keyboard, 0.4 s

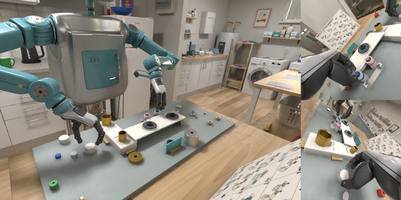R -203 373 489, 2 100 0, 100 -2 1, 48, tips 15 15 125, 24 78 126, 6 78 126. L 54 337 720, 4 100 -3, -43 5 90, 14, tips 15 -30 124, 24 -59 125, 6 -60 126. Base. Camera 436, 2 39 92, 100 -5 0

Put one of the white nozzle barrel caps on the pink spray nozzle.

L> d29 r23 w40 i1 q1 j1 z39 thumb 1 13 0 index 0 -14 0 middle 0 -13 0
